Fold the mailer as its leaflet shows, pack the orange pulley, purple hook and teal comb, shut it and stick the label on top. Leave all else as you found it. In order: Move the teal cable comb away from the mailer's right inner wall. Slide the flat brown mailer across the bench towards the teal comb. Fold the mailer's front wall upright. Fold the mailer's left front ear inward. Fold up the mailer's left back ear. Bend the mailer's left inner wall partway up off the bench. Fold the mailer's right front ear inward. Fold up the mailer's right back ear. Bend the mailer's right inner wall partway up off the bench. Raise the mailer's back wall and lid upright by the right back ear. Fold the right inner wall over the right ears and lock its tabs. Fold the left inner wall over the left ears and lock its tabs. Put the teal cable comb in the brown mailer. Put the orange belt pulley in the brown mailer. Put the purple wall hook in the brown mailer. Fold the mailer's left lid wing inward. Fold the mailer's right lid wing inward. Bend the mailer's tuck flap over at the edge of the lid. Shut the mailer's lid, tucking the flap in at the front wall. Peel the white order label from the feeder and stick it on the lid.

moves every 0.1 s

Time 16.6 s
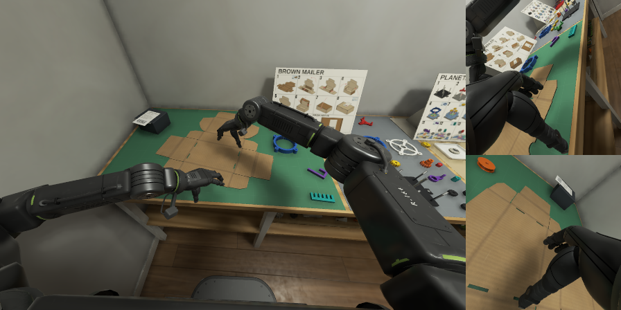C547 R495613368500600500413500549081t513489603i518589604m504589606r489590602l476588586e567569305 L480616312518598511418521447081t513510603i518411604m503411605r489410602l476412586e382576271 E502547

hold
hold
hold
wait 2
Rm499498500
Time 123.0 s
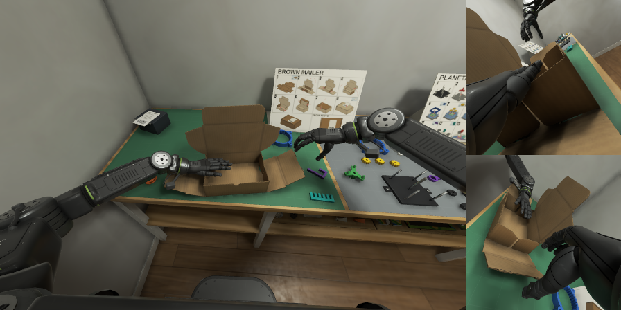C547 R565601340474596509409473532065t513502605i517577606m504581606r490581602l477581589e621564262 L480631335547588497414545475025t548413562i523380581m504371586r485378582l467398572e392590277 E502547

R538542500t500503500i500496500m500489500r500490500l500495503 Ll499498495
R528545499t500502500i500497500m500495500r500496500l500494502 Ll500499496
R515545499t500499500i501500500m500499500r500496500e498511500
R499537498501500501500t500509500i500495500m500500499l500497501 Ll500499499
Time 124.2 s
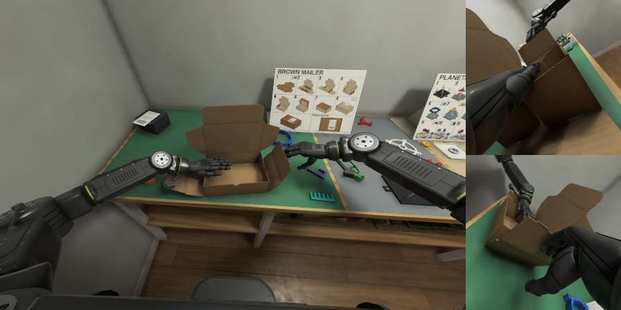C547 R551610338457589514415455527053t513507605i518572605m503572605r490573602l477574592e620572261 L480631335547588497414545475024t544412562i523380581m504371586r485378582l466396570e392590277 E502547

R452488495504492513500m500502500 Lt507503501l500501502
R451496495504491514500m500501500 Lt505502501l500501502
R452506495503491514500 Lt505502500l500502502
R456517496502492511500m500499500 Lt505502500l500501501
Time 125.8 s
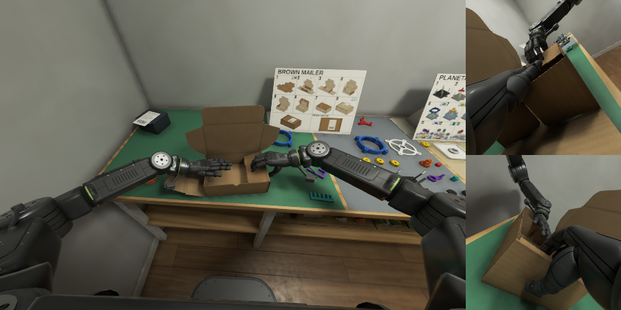C547 R525622336449586502414450509055t513506605i518572605m504574605r490573602l477571592e608583276 L480632335547588498415545475025t548413562i523380581m504371586r485378582l467398573e392590277 E502547

R501506500498497487500t500504500i500498500
R501507501497496483500t500508500i500497500m500498500 Lt501501501l500499498
R500508501497495482500t500508500i500496500m500497500l500499500 Lt502501500l500501500
R500508501497495481500t500507500i500495500m500496500l500498500 Ll499500500
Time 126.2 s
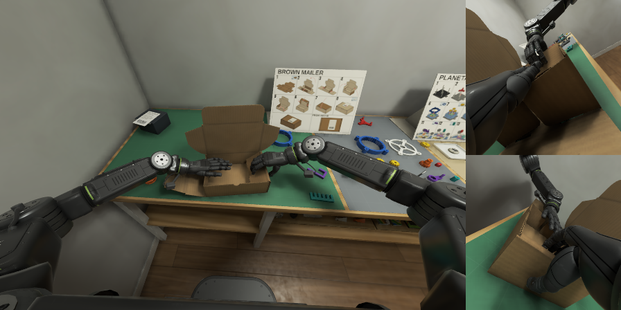C547 R526624335462593498407463507047t513512605i518570605m503572605r490573602l477569592e607579279 L480631335547588498415545475025t546413562i523380581m504371586r485378582l467398571e392590277 E502547

R501508501498495482500i500495500m500495500l500497500e490483518 Ll500500501
R501507501498495482500t500505499i500494499m500495499r500499500l500496500e489482518 Lt503501500l500499500
R501507500499495482500t500505499i500494499m500495499l500496500 Lt504502500
R501507500499494483500t500505499i500495500m500496500l500496500
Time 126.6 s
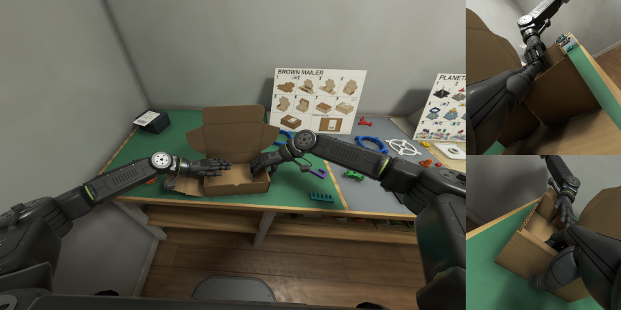C547 R527627336484598493401484502035t513518604i518564604m504567605r490572602l477564592e603573285 L480631335547588498415545475024t545412562i523380581m504371586r485378582l466397571e392590277 E502547

R501507500499494483500t500505499i500495500m500496500r500499500l500496500 Lt503501500
R502506500499494484500t500505499i500495500m500496500 Lt505502501
R502504500499495486500t500506499i500494500m500496500l500497500
R502502501499495489500t501507499i500494500m500496500r500499500l500497500
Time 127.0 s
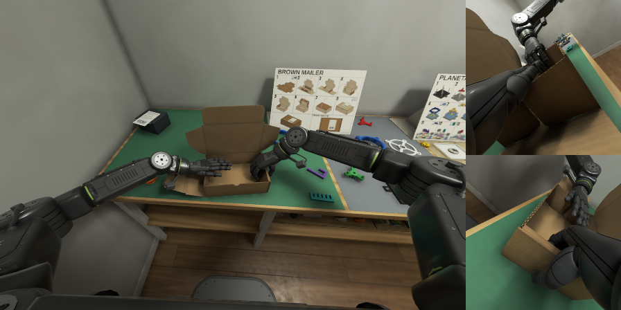C547 R528628336501600492400501495025t513524603i518560605m504562605r490571602l476560592e600570289 L480632335547588498415545475025t548413562i523380581m504371586r485378582l466397571e392590277 E502547

R503501501499495493500t501507499i500494499m500496500r500498500
R504501501498495496500t500508498i500493498m500495499l500497500
R504500500498496500500t500508498i499492498m500495499r500498500l501497500 Lt501501500
R503499500498498504500t500508498i499492498m500496499r500498500l501497500
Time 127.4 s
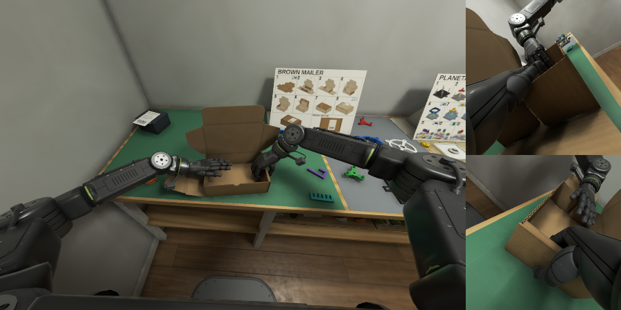C547 R529629336505599490401504490013t514530602i517555604m504556604r490569602l477557592e597569291 L480631335548588498415545475024t547412562i523380581m504371586r485378582l466397571e392590277 E502547

R502498500499500508500t500507498i500492499m500497500r500498500l500497500 Lt501501500
R502498500499501511500t500508498i500492499m500497500r500497500 Lt501501500
R501498500499501510500t500509497i500491498m500496499l500498500 L502508495
R500498500500500504500t500511496i500490497m500495499r500497499l500497500 L503504494501498498500
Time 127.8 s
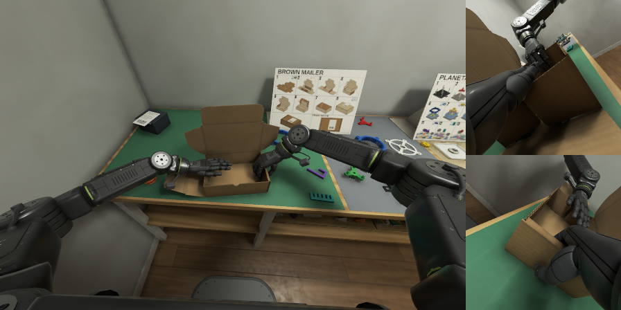C547 R529628336496599489401495491008t514533602i518553605m504554604r490567602l477554592e599572289 L480631335547588498415545475024t544412562i523380581m504371586r485378582l466397571e392590277 E502547

R499499500501500497500t500512496i500490497m500495499r500497499 L505500492
R498499499501499493500t500513495i499491497r500497500l500498500 L505497490501497498500
R498499499501499492500t501514494i499489496m500496499r500497500 L505494491501497498500
Rt501516493i499488496m500495498r500497500l501498500 Lt503501500
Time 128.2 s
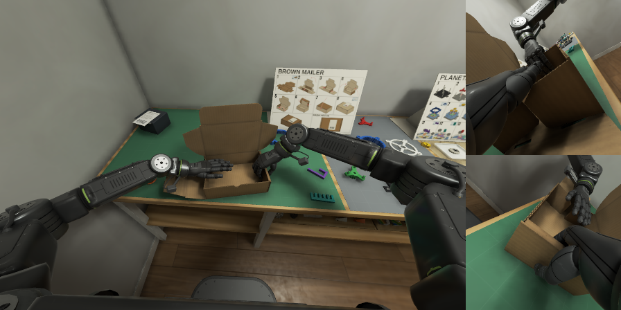C547 R529628336501599489400500490005t513534602i517551604m503552604r490563602l476552592e599570289 L482631332548588499416546472025t547413562i523380581m504371586r485378582l466397572e391590275 E502547

Rt502517492m500494498r500497500 Lt499499500
Rt502518491i500487495r500497500
Rt502520491i500486495m500493498r500497500l500498499 Lt499499501
Rt502521490i499485494r500497500
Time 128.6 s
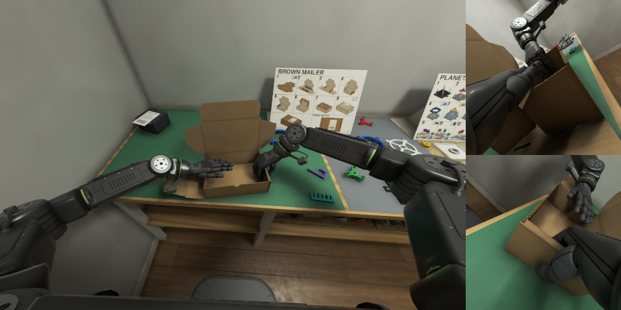C547 R529628336503599490401502490004t513534602i518550605m503551604r490559602l477551592e598570290 L482630332549587500416547472025t547413562i523380581m504371586r485378582l466397572e390589275 E502547

Rt502522489m501492497r500497499
Rt503524488i499484494m501492497r500497499 Lt501500500
Rt503525487i500483493m501491496r500497500l501499500 Lt501500500
R501500498t503526486i500482492r500498500 Lt499500500
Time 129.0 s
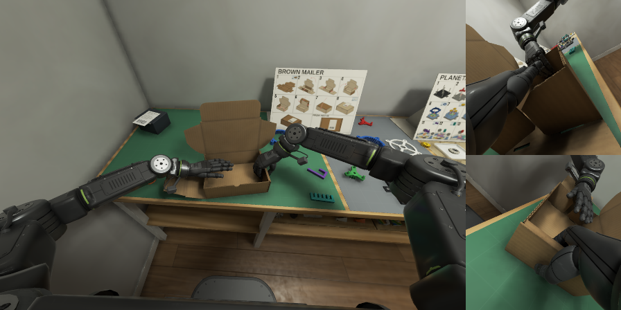C547 R529628336503599490401502490004t512534602i515550605m504551604r490555601l476551592e598570290 L482630332549587500416547472025t547413562i523380581m504371586r485378582l466397572e390589275 E502547

Rt504527485i501481492m500490496r500498500 Lt499500500
Rt505528484i503480491r500497500
hold
Rt506530482i503479490m501489495r500497500l499499500
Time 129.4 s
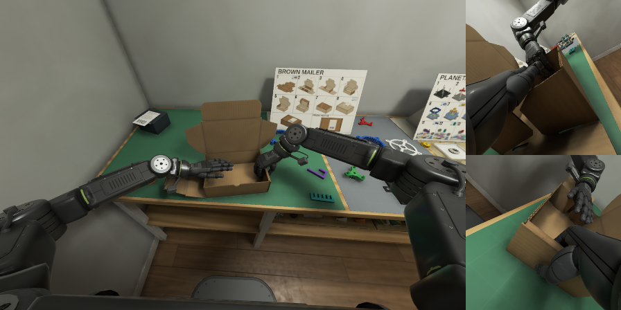C547 R530628335503599490401502490004t511534603i514550605m502550605r490552601l477551592e598570290 L482630332549587500416547472025t546413562i523380581m504371586r485378582l466397572e390589275 E502547

Rt505529483i503480491r500497499
Rt505528484m501490495
R500500499499500500500t503525487i500483493m501491496r500498500l500498500 L500497499
R500502499492500498500t502521490i500486494m501492497r500499500e490499508 L498485499500499501500e495489503
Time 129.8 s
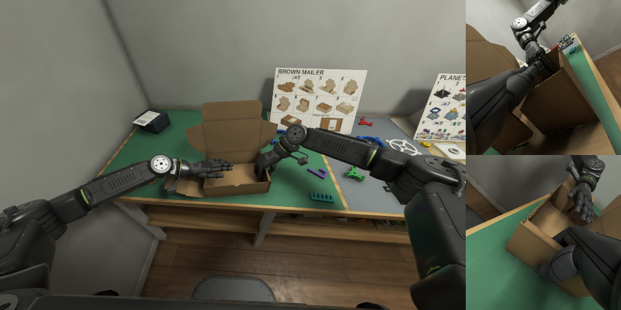C547 R530628335503599489401502490004t513534603i519549605m503550604r490551601l476550592e598570290 L482629332549587500416547472025t547413562i523380581m504371586r485378582l466397572e390589275 E502547

R500504499486500497500t502517492i499488495m501493497 L493472499500499502500e490480502
R500506499486500497500t500515493i498490496m501494497 L476465498501497504500e480470493
R500508499490500498500t500514495m501495498r500500501 L458464497502495507500
R500511498494500499500t500513495i499491497r500501501 L444465497502493509500
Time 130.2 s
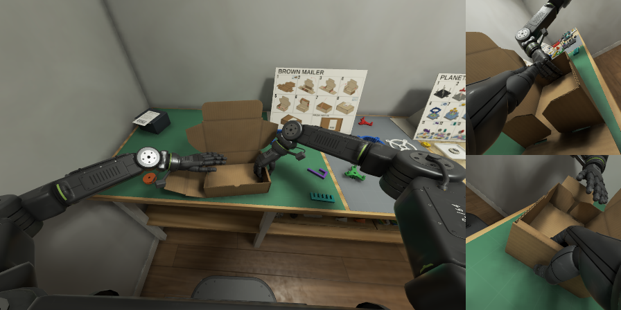C547 R530629335505597477401503489004t513533603i518549605m504549604r490551601l476549592e594570293 L476620332546589502416544470025t547413562i523380581m504371586r485378582l466397572e385581273 E502547

R500513498495500499500t500512495i499492497m500496499r500499500 L439466497503493510500
R501514498496500499500t500512496i499493498m500497499 L438465498502492510500
R501515498496500499500t501513496m500497500l501499500 L438464498502491511500
R501515498m500498500 L439462499502490511500
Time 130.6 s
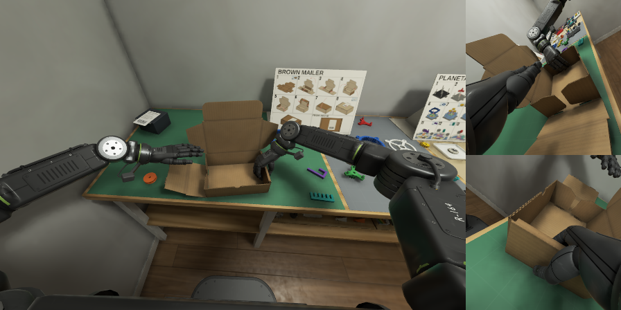C547 R529630336506596474401503489005t513531604i517548605m504549604r490550602l476549592e592571295 L456609332535593509414536463025t547413562i523380581m504371586r485378582l466397572e376570263 E502547

Rt501513495l501499500 L443463500501490511500
L459473501501493508500
hold
L492494501500498502500
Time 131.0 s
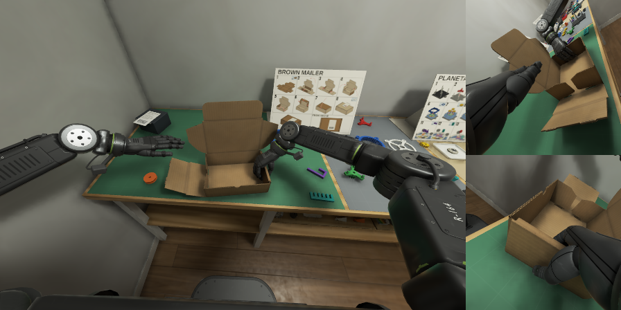C547 R529630337506597475401503489005t513531604i517548605m504548604r490550601l476548592e592571296 L441600332525596513415529456025t547413562i523380581m504371586r485378582l466397572e372562255 E502547

hold
hold
hold
hold
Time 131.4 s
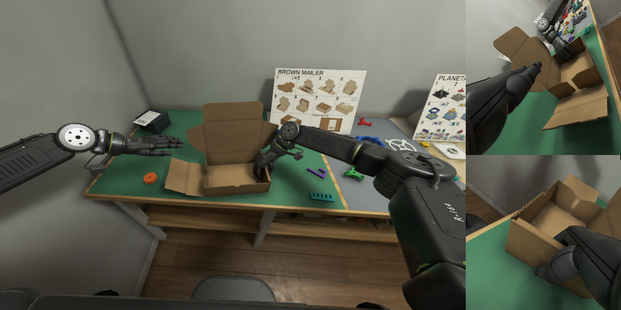C547 R529630337506597475401503489005t513531604i517548605m504548604r490550601l476548592e592571296 L440599332525596513415528456025t547413562i523380581m504371586r485378582l466397572e372562254 E502547

Lt504502501i499502502
Lt517518511i498509510m500506506r501502502
Lt517543527i497517516m500516513r502508508l502503504
Lt496565537i496523517m500529516r503517513l505507508
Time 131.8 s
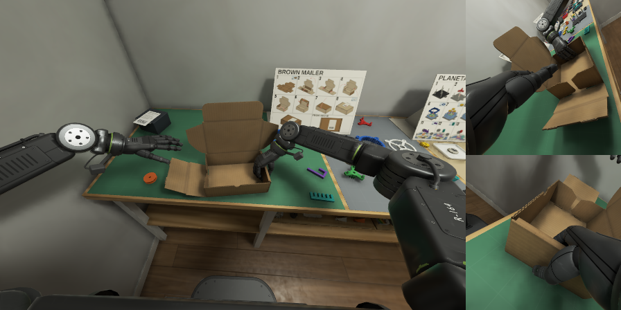C547 R529630337506597475401503489005t513531604i517548605m504548604r490550601l476548592e592571296 L440599332525596513415528456040t565440580i520392594m504383596r486383587l468398574e372562254 E502547

Lt459576531i497522513m500528512r503523515l508513512
Lt455556516i498515508m500519507l507509508
Lt465533502m500511502r501514506l504505504
Lt483514497i500503501r501509503l502504503
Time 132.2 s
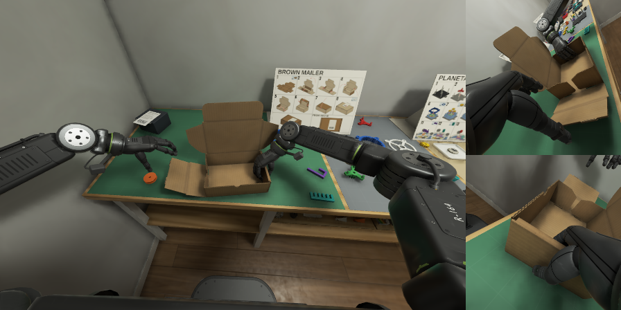C547 R529630337506597475401503489005t513531604i517548605m504548604r490550601l476548592e592571296 L440599332525596513415528456081t518507605i518412604m504409605r489407601l475409584e372562254 E502547

Lt492502499
R502512498t502522490i499489495m500496498r500499500l501499500 L491508496t496493500i500504500m500507500r500508501l502507504
R502510498t504530484i499485493m500493497r500498499 L475520489500498500500t499487500i500508500m500512500r500512501l501510505
R502509498496500498500t504531483i499484493l501498499 L466533485500497500500t500488500i500509499m500513500r500513500
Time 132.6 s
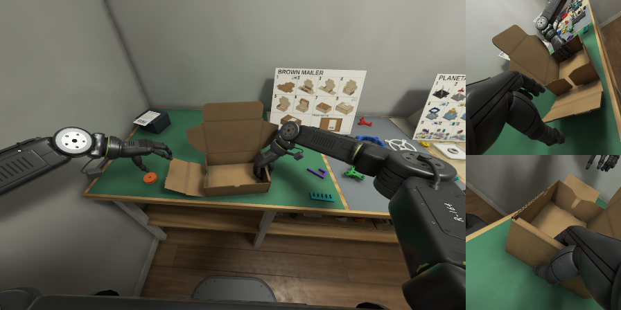C547 R529630336506597475401503489004t513531603i516547604m504548604r490549601l477548592e592571295 L436603330525596513415528455066t513499604i517421606m504419605r489419602l477418589e372561252 E502547

R502507498i500484493m500493497r500498499 L467541485t500495500i500507499m500511500r500511500l500507503
L478544490t500497500i500501499m500505500r500505500l500506502
Rr500499500l501499500 L489545495t500497500i500501500m499500500r500503500
Rt504529484i503485493 L504535498500499500500t500492500i500504500m499500500
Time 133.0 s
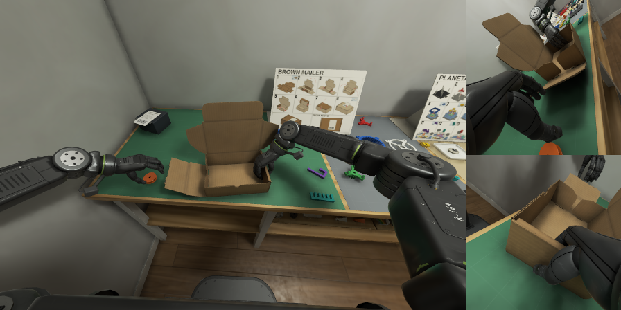C547 R530630336507596474401504488004t513532603i514548604m503548604r490549601l476547592e592571295 L429617327525596514416529454056t513493604i517425605m503426605r490427602l476425591e371559247 E502547

Rt504527486i503486494m501494497 L519520501501499498500t499500500i500503500m500501500
R502507498t503526487 L530502502502500496500t500502500m500502500
R502507498t503525487 L537488503504500494500t500503500
Rt502525488i499487495m500495498 L542480503505501492500
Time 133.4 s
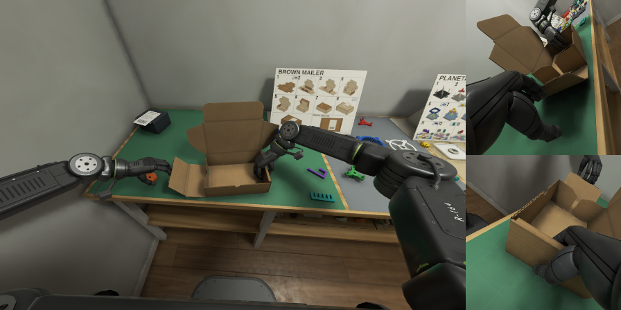C547 R530630336507596475401504489004t514532603i518548605m504548604r490549601l477547592e592571295 L437617327529594517418534454052t513493604i517429605m503428605r490427602l476426591e372562249 E502547

L544476503505501491500
L545477503505503490500i501497500m501499501
Rt502523489 L546479503505504489500
Ri500488495 L547483504506506488500e507515520
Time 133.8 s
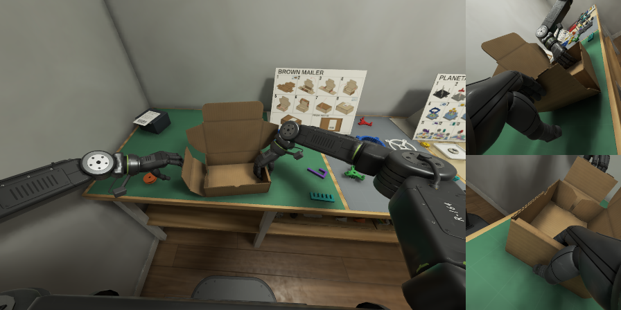C547 R529630336507596475401504488004t514532603i517548605m504549604r490549601l477548592e592571295 L451610329540589521421545458054t513493604i518427605m504427606r490427602l476426591e372565253 E502547

Rt502522490 L548488503506508487500e510518524
L548496504506509487500
L548506504506509487500
Rt502521490 L545516503504508490500
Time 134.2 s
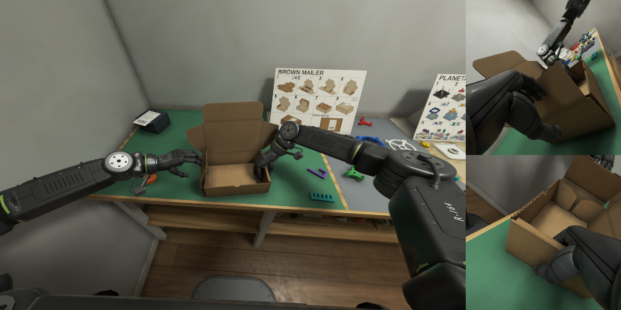C547 R529630336507596475401504489004t514532603i518548605m504548604r490549601l477548592e592571295 L467609330554581522425559469054t513493604i518427605m504427606r490427602l476426591e376572260 E502547

L541526503503508495500
L533531502499508502500i500501500
Rt502522490 L524532501494509508500
L514526500493507511500
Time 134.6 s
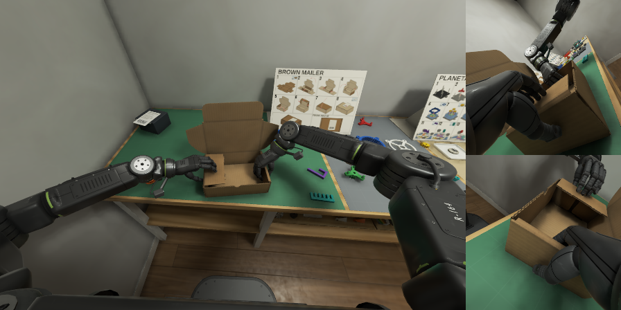C547 R529630336507596475401504489004t514532603i518548605m504548604r490549601l477548592e592571295 L477619330555582515422557475054t513493604i518427605m504426606r490427602l476426591e382581268 E502547

L507517500m500501500
L502508500497502505500
L501503500499501502500
hold
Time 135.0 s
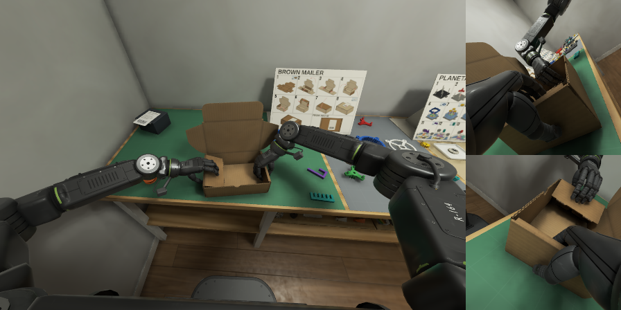C547 R529630336507596475401504489004t514532603i518548605m504548604r490549601l477548592e592571295 L477621330551585511418552475054t513494604i518427605m504427605r490427602l476426591e384581272 E502547

L501501500
Lm499502499
L501501500499501502500t500495500i500505500m500501500l500505500
L500503500497502507500i500506500l500506500
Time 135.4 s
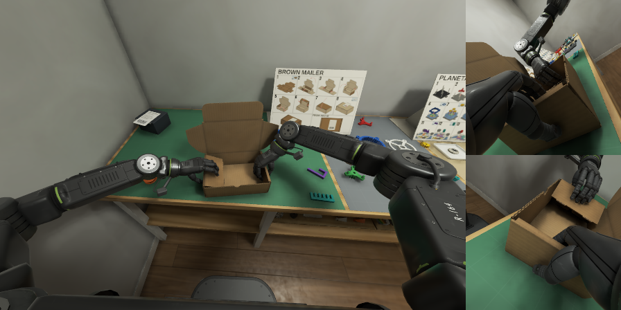C547 R529630336507596475401504489004t514532603i518548605m504548604r490549601l477548592e592571295 L477622330550586510417551476052t513492604i518429605m503427605r490427602l477429592e384581272 E502547

L500505501496503513500t500499500i500501500m500500501l500505500
L500507501495504516500t500493500i500504500m500503500r500501500l500501500e506480520
L500507501494505518500t500493500m500502500
L499508501494505518500t500493500i500505500m500503500l500501500
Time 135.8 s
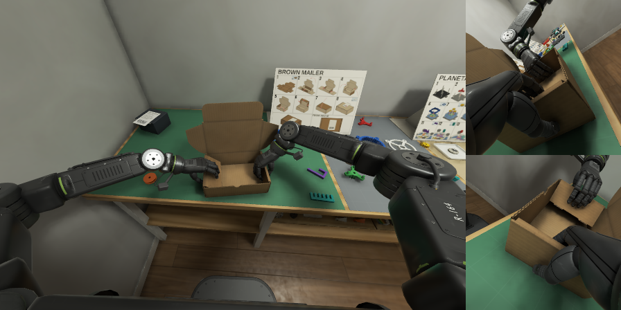C547 R529630336507596475401504489004t514532603i518548605m504548604r490549601l477548592e592571295 L477624330536593503409535478044t513486604i518431605m503428605r490428602l476431592e385576277 E502547

L499508501494505518500t500494500i500505500m500504500r500501500l500503500
L499508501495505517500i500506500m500505500l500504500
L499508501496505517500t500496499i500506499m500505499r500501500l501504500
L499508501496505517500t500495499i500506499m500505499r500501500l501504500
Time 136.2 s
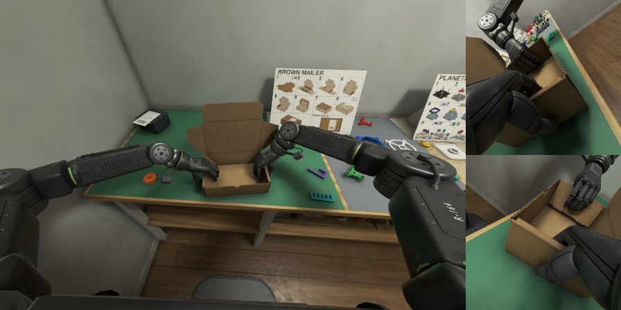C547 R529630336507596475401504489004t514532603i518548605m504548604r490549601l477548592e592571295 L476627330518598496403517482033t513481604i518436605m503434605r490428602l477436592e389572283 E502547

L499507501496505516500t500493499i500506500l500504500
Rt503522490i499487495 L498506500496506515500t500493499i500505500m500503500r500502500
L498504500496506514500t501493498i500506499m500504500l500503500
L498502500497505511500t501492498i500507499m500504500r500502500l500503500
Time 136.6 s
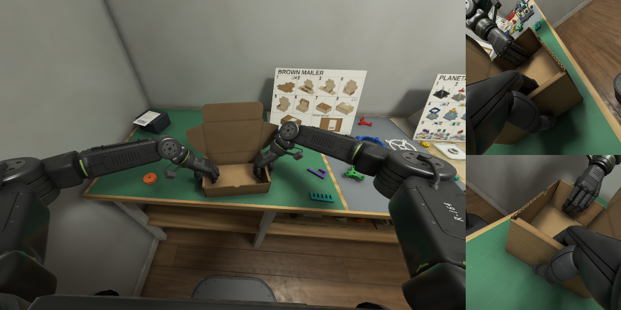C547 R529630336507596475401504489004t514532603i519548605m504549604r490549601l477548592e592571295 L474628330501600491401500487024t513474603i518439605m503437605r490430602l477440592e393570289 E502547

L497501499498505507500t500493499i500509499m500504500r500502500
L496501499498505504500t500493498m500505499r500502500l500501500
L495502499498504500500t500492498i500511498r500502500
L495501499499502496500t500492497i499513497m500506498r500502500l501501500
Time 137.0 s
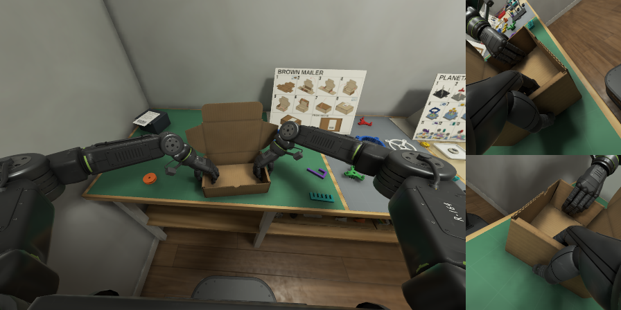C547 R529630336507597475401504488004t514532603i519548605m504549604r490549601l477548592e591571295 L474628330497599490400496492022t514472603i518438605m503437605r490433602l477440592e395569290 E502547

Rt502521491i498487494 L495501499500500492500t500492497m500507498r500502500
L495500498500499490500t500491497i500515496m501508498r500503500
Ri499489495m500495498 L496500499501499491500t500491497i500516496
L497499499500500497500t500490497r500503500
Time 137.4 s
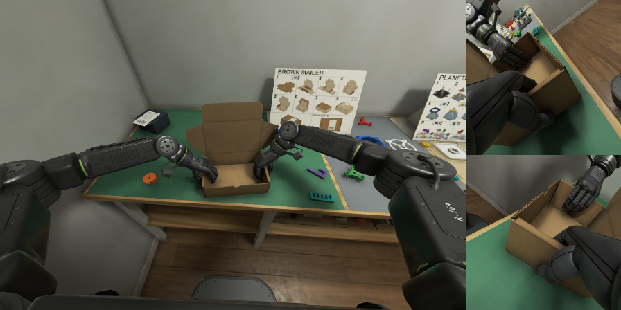C547 R529630336507596475401504488004t514532604i518549605m504549605r490549601l477548592e592571295 L473628330507599490401506492021t513471602i517438605m504437605r490436602l477440592e393571288 E502547

L498499499500500502500t500489496i500517496m500508498r500503500l500502500
L499500499499501506500m500509498r500503500e505493507
L499500499500501507500t501487495i500519495m500510498r500503499
Lt501485495i500519495m500510498r500504499l500502500
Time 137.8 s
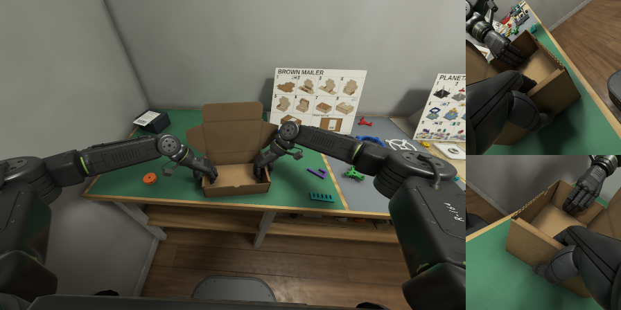C547 R529630336507596475401504488004t514532604i518549605m504549605r490549601l477548592e592571295 L473628330501599490400500492016t513470602i517442605m503441605r490439602l477442592e393569289 E502547

L499500499500500503500t501484494
Lt501482492i499518494m501509497l500502500
Lt501481492i499518494m501508498r500502500
Rt502522490i499488495 Lt502480491i500518494m500508498r500502500l500502500
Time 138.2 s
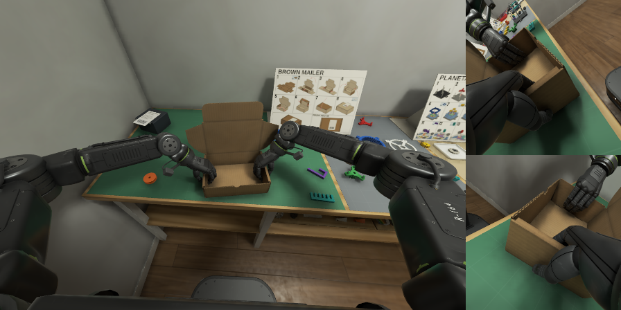C547 R529630336507596475401504488004t514532604i518548605m504549605r490549601l477548592e592571295 L473628330499599489400499492005t513466602i517449604m504448603r490442601l477444592e394569290 E502547

Lt502480490i500516494r500502500l500502500
Lt502479489i499516494m500506498r500502500l500502500
L502499500500500501500t502477488i499517493r500502500l500502500
L502498500501501503500t503476488m501507498r500503500l501502500
L502497500502501503500t503475486i500518492l501502500
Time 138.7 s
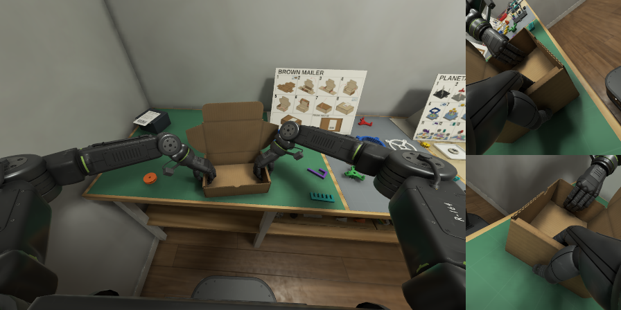C547 R529630336507596475401504488004t514532604i518548605m504549605r490549601l477548592e592571295 L473628330499599490400498492004t513466602i518450604m504449604r490445601l477447592e394568290 E502547

L501496500503500501500t503473485i498519492m500508497r500503500l500502500
L501496499503500496500t503472484i497520491m500509496r500503500l500502499
L499497499503499489500
L498498499502499486500t501471483i494520490r500503499l500502500
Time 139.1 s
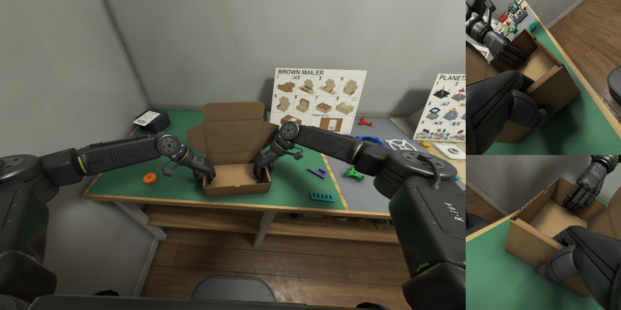C547 R529630336507596475401504488004t514532604i518548605m504549605r490549601l477548592e592571295 L473627330501600493400501492003t515466602i520450605m504449604r490448601l477449591e393568288 E502547

hold
hold
L501500500500500498500i497521490l501503499
L501500500500500499500
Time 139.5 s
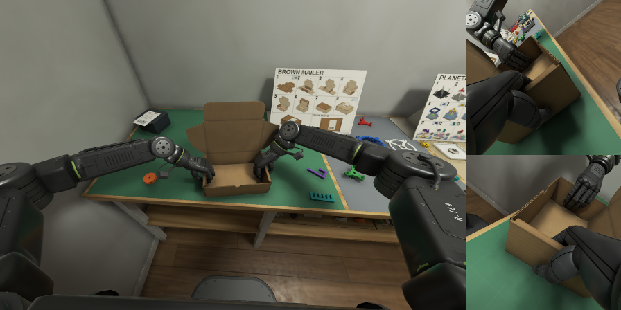C547 R529630336507596475401504489004t514532604i518548605m504549605r490549601l477548592e592571295 L473627330510599494401510492003t514465602i519450605m504449604r490449601l477449592e391570286 E502547

hold
hold
L501501501495500503500t502473484m500510495l502503499
L502504501490501506500t501478489i500517493m500508496l502502499
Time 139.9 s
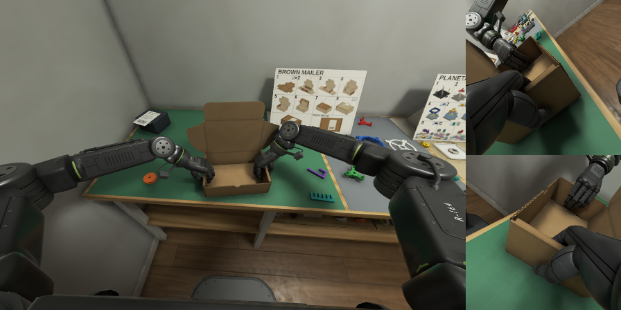C547 R529630336507596475401504489004t514532604i518548605m504549605r490549601l477548592e592571295 L473627330510599493401510492003t513465602i517450605m504449604r489449601l476449592e391571286 E502547

L503506501486501509500t500483492i500514494m500506497r500501500
L503507501485501509500t499486494i500513495l501500500
L502508500488501507500t499488495i499512495m500504498
L502509500491501504500t499489496i499510496l499499501
